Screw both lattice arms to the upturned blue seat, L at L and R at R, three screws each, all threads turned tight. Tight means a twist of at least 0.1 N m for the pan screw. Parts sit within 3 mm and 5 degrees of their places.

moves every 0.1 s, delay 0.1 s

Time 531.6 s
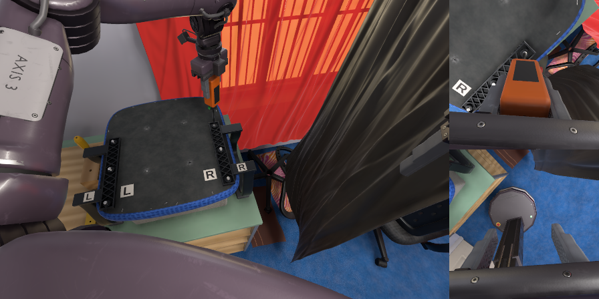C555 R571564281500600501589501455069e597491206 L489611384500600500562500579042e446527325 E517555

L497510498
hold
L498508498
hold
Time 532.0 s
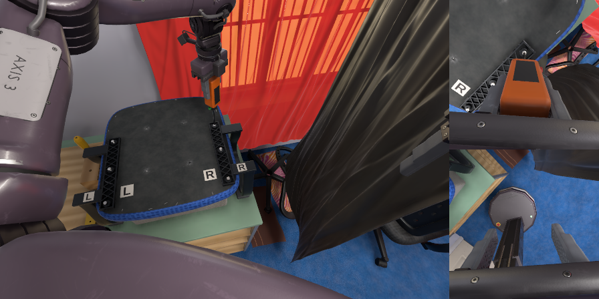C555 R571564281500600501589501455069e597491206 L489612384501600500562500579042e445527324 E517555

hold
hold
hold
hold
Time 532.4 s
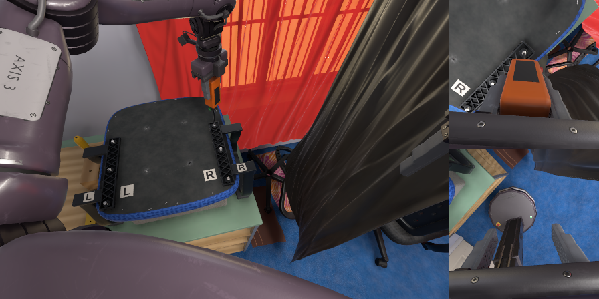C555 R571564281500600501589501455069e597491206 L489612384501600500561500579042e445527324 E517555

hold
hold
hold
hold
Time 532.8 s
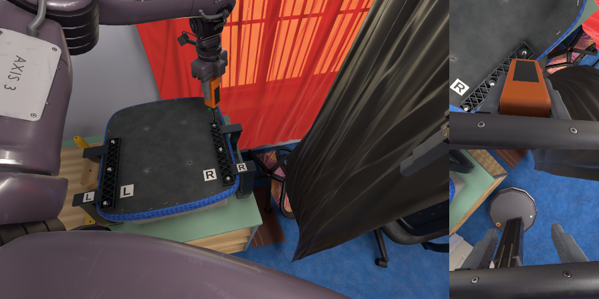C555 R571564281500600501589501455069e597491206 L489612384501600500560500580042e445527324 E517555

hold
hold
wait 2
L498505498500499500500
L498503498500496500500
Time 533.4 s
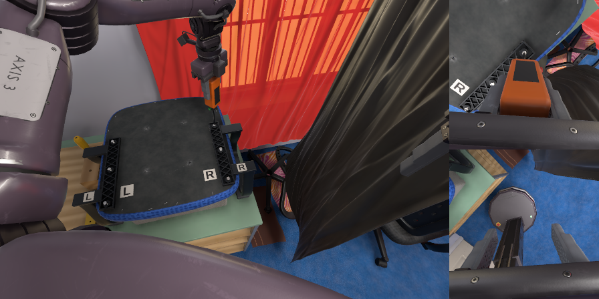C555 R571564281500600501589501455069e597491206 L489612384501600500560500580042e445527324 E517555

L498497499
L498491497
L500483492
L504479483e498483494
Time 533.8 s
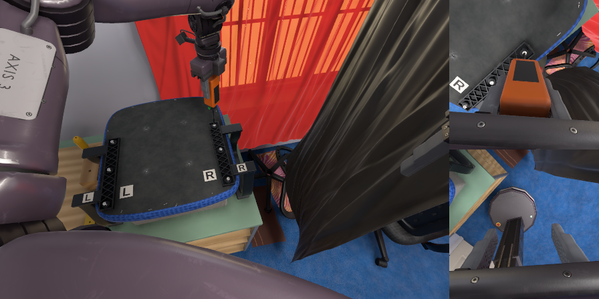C555 R571563280500600500589500455069e597491204 L489610382501600500558500582042e444527323 E517555

L508485467500501501500e490482492
L511495453500503501500e483489494
L512501449500503500500e482496496
L512502453499502500500e487497496
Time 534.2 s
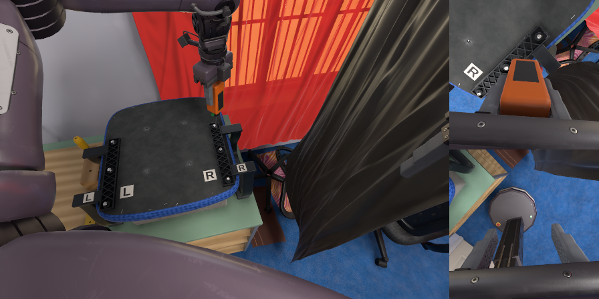C555 R571564280500600501589501455069e597491205 L493606367500600500560500580042e438520321 E517555

L510501462499502500500e494494496
L507500473e499491496
L503500485500501500500e501494497
Le502498499
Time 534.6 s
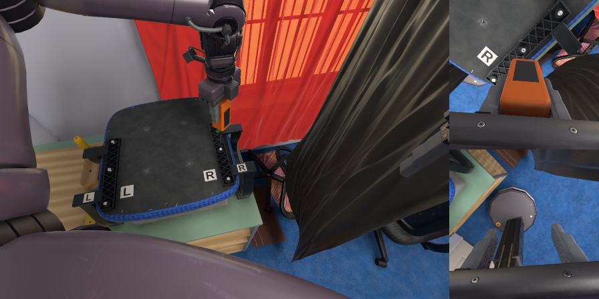C555 R571564280500600500589500455069e597491205 L497607353500600500562500579042e433518318 E517555

hold
L499498499
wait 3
L498499498
hold
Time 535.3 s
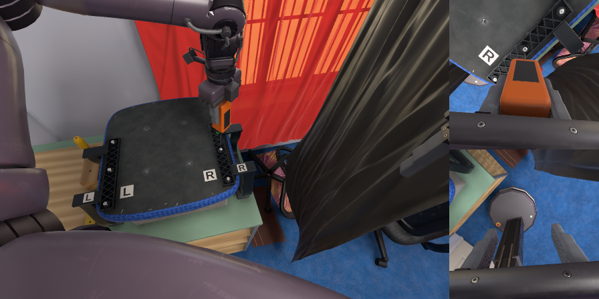C555 R571564280500600501589500455069e597491205 L497607352500600500562500578042e433517318 E517555

hold
hold
L498503502
L497507504500499499500
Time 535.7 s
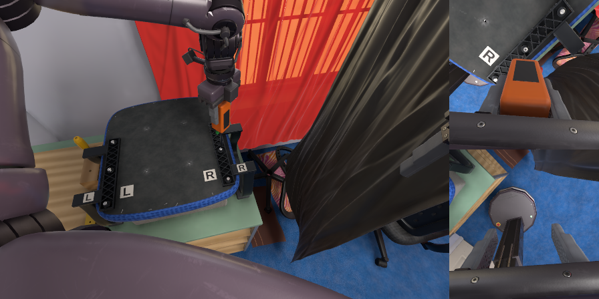C555 R571564280500600501589500455069e597491205 L497607352500600500562500578042e433517318 E517555

L497507503
L498504500
L499503498
L499504498
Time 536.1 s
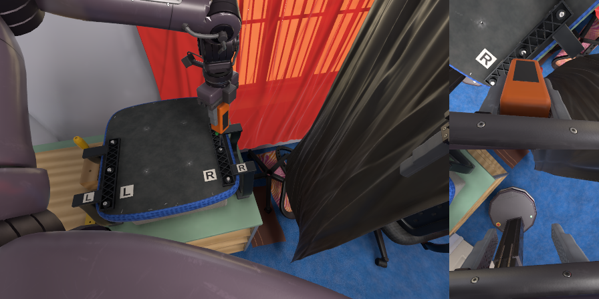C555 R571564280500600501589500455069e597491205 L496610354501600500561500579042e433519319 E517555

L499504499
L499505499
hold
hold
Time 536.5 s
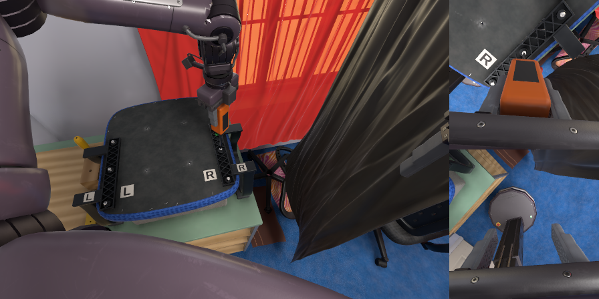C555 R571564280500600501589501455069e597491206 L496611354501600500561499579042e433519320 E517555

L499506500
hold
hold
L500506498
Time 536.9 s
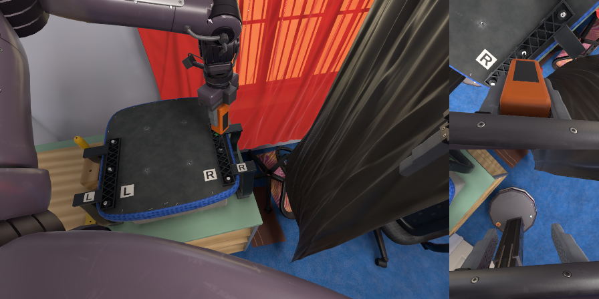C555 R571564281500600501589501455069e597491206 L496611355500600500561500579042e433519320 E517555

hold
L499506499
L499506499
L499506499
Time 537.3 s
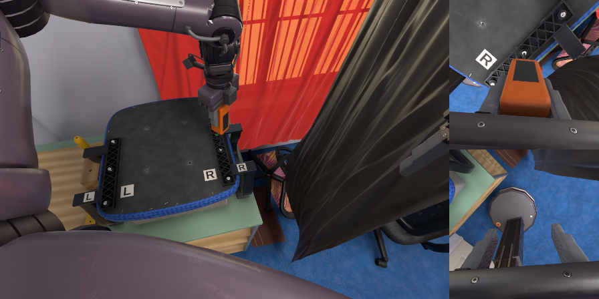C555 R571564281500600501589501455069e597491206 L496611355500600500561500579042e434519320 E517555

hold
L499506499
hold
L499507499
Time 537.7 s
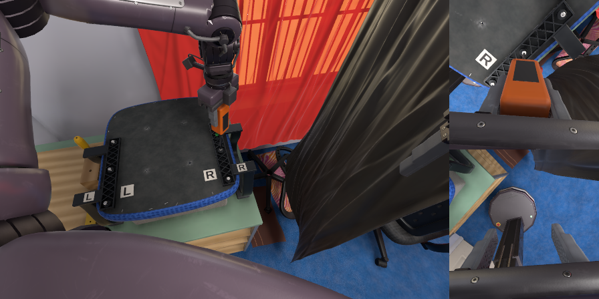C555 R571564281500600501589501455069e597491206 L496611355500600500561500579042e433520320 E517555

hold
hold
hold
L499507499
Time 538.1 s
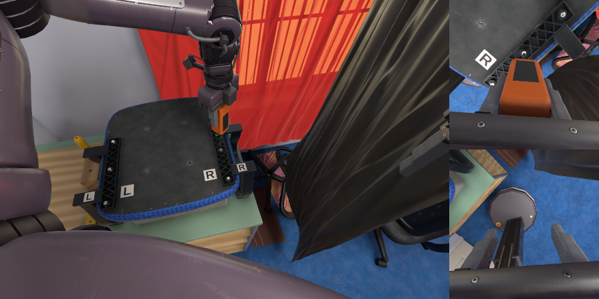C555 R571564281500600501589501455069e597491206 L496612355500600500561500579042e433520320 E517555

hold
hold
hold
L499507499
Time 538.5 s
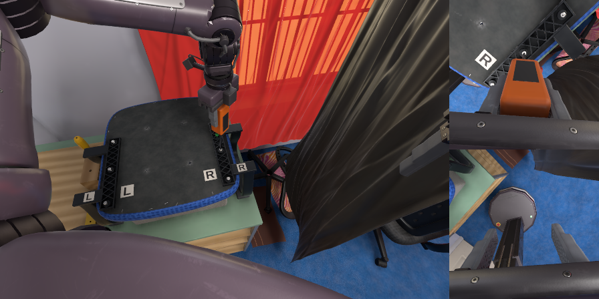C555 R571564281500600501589501455069e597491206 L496612355500600500561500579042e433520320 E517555

hold
hold
hold
hold
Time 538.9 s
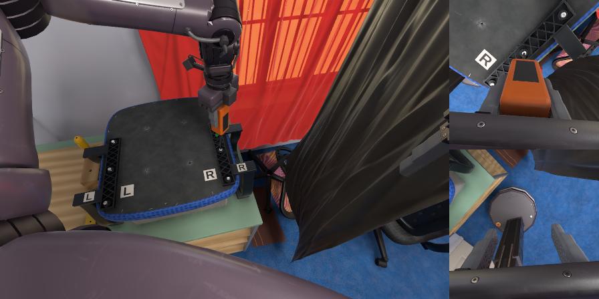C555 R571564281500600501589501455069e597491206 L496612355500600500561500579042e433520320 E517555

hold
hold
hold
hold
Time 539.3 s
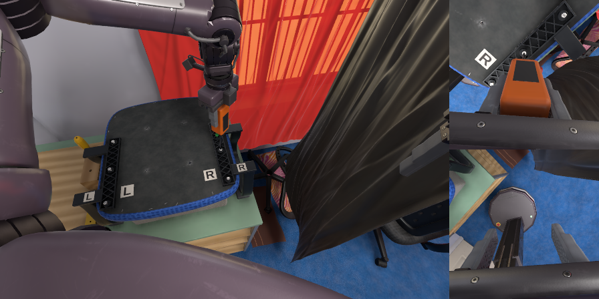C555 R571564281500600501589501455069e597491206 L496612355500600500560500580042e433520320 E517555

hold
hold
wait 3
L499504499500499500500
L499502499500496500500
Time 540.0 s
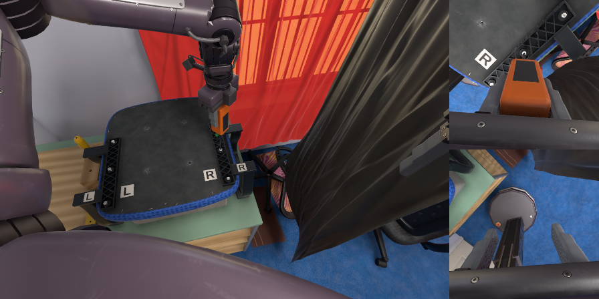C555 R571564281500600501589501455069e597491206 L496612355500600500560500580042e433520320 E517555

L499496498500496499500
L499490497
L501482491
L503480482500501500500
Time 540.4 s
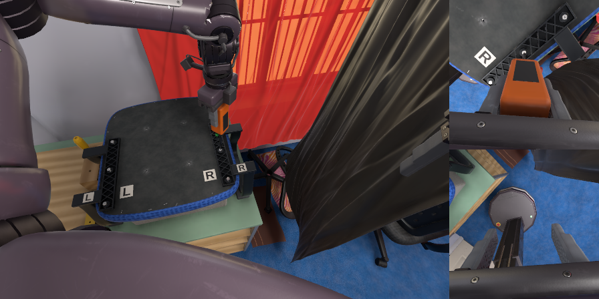C555 R571564280500600500589500455069e597491205 L496611354501600499556500583042e432520319 E517555

L508487467500502500500e500491496
L511497455500503500500e500494497
L512501450500503500500
L512502452500502500500
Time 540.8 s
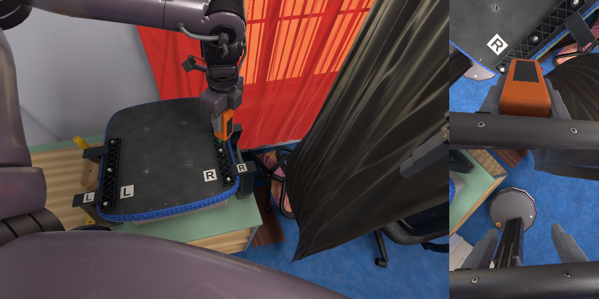C555 R571564280500600501589500455069e597491205 L499606341501600500559500581042e431516317 E517555

L510501462500502500500
L506500472499502500500
L502500485
L500499495
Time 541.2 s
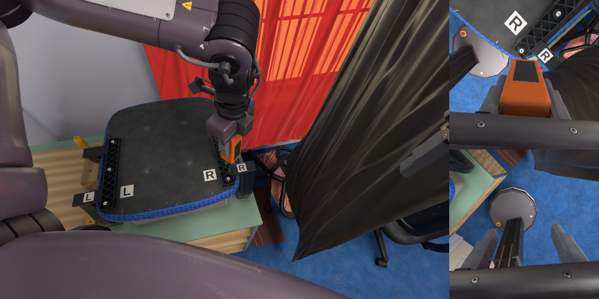C555 R571564280500600501589501455069e597491205 L503607325501600500561500579042e432516318 E517555

hold
hold
L496504501501500500500
L494508503
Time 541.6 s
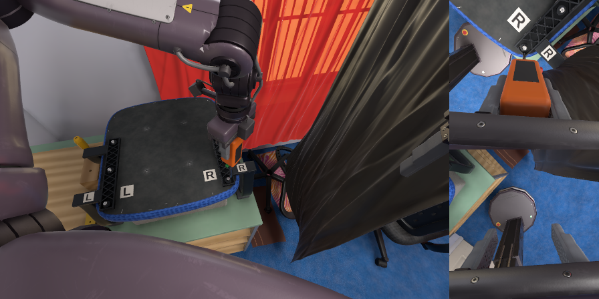C555 R571564280500600501589500455069e597491205 L504607323501600499561500579042e432516318 E517555

L495507502
L498505501
L499505499
L499504499
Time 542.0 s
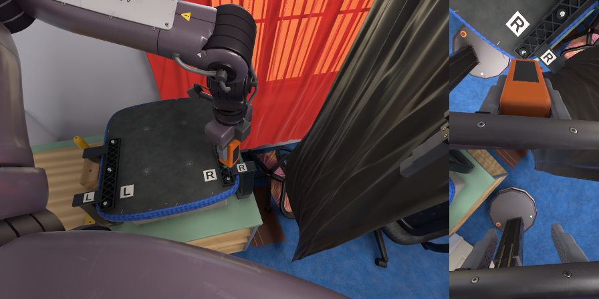C555 R571564280500600501589500455069e597491205 L502610325501600500561499579042e431518318 E517555

L499505499
L499506499
L499507499
L499507500500500500500
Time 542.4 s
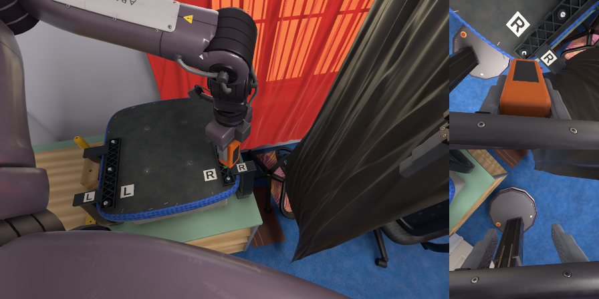C555 R571564281500600501589501455069e597491206 L502611325500600500561500579042e432519319 E517555

hold
hold
L499507499e502501500
Le502501500
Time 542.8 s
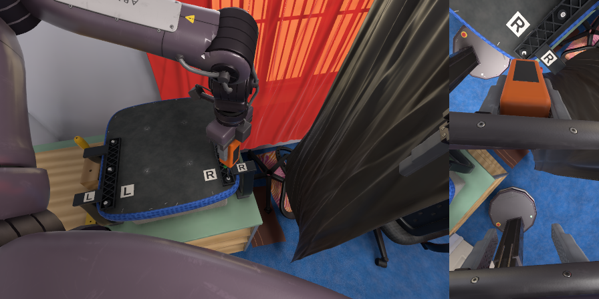C555 R571564281500600501589501455069e597491206 L503611325500600500561500579042e432519320 E517555

L498507499
hold
L499507500
L499507499
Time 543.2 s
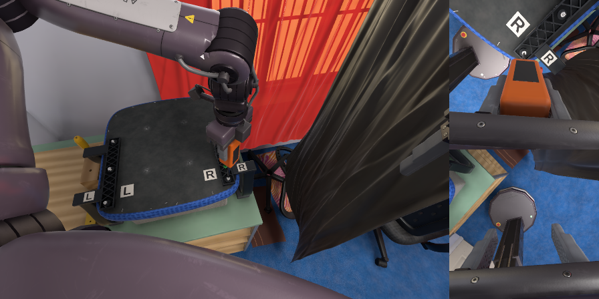C555 R571564281500600501589501455069e597491206 L503611325500600500561500579042e432518319 E517555

L499507499
hold
L499508499
hold
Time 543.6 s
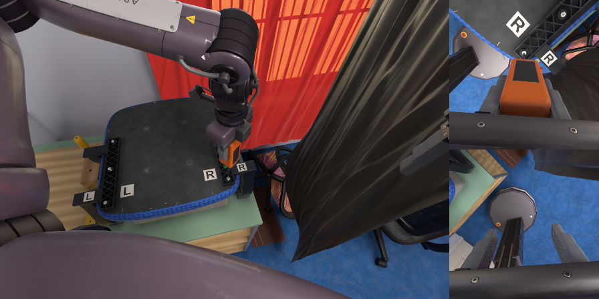C555 R571564281500600501589501455069e597491206 L503611325500600500561500579042e433518319 E517555

hold
hold
hold
L498508499
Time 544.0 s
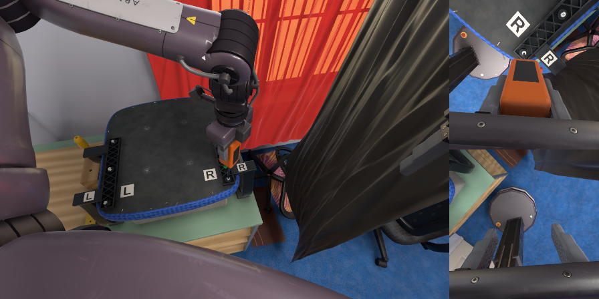C555 R571564281500600501589501455069e597491206 L503611325500600500561500579042e433518319 E517555

hold
hold
hold
hold
